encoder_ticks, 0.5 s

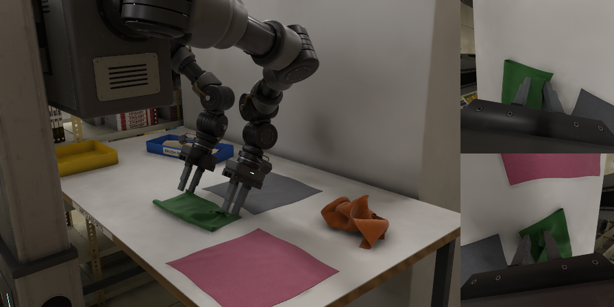R joints 75 -8 -127 68 -58 28 77, 375 -12 29, -50 1 -87, -87 -3 50, 28. L joints 77 17 -127 86 -60 18 70, 369 197 28, -50 1 -87, 87 3 -50, 28. Torso joints 858. Base. Camera -288 -893 514, 58 76 -29, 79 -61 -4
2899,1959,605,2818,1392,2364,2927,28,2919,2241,606,3022,1366,2250,2844,28,858,0,0,2048

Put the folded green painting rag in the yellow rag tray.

2953,1990,641,2919,1393,2246,2983,31,2967,2278,633,3113,1375,2149,2890,31,858,0,0,2048
